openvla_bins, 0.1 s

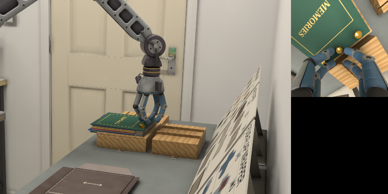R 14 73 1533, -4 98 21, 82 -9 56, 22, tips 19 -19 147, 18 19 147, -18 18 147, -18 -19 147. Camera 1304, 4 -98 -21

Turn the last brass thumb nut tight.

129 128 131 130 84 119 45 128 128 128 128 128 128 128 128 128 128 128 128
